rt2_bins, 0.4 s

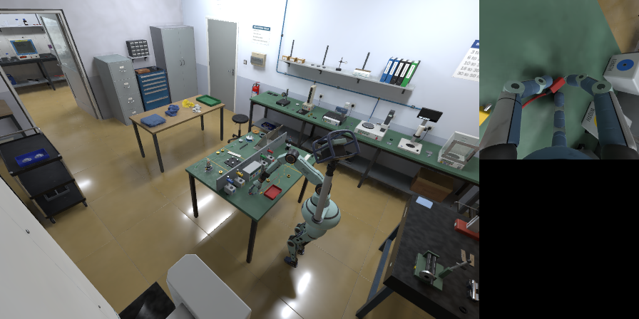R 569 202 20, 26 55 -79, 95 -1 31, 28, tips 0 -21 146, 19 11 147, -19 11 147. Base. Camera -149 1499 1551, 45 -66 -61, -80 -59 5

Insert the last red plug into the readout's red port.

0 128 128 127 128 128 128 223 128 131 127 122 125 127 133 125 126 128 128 128
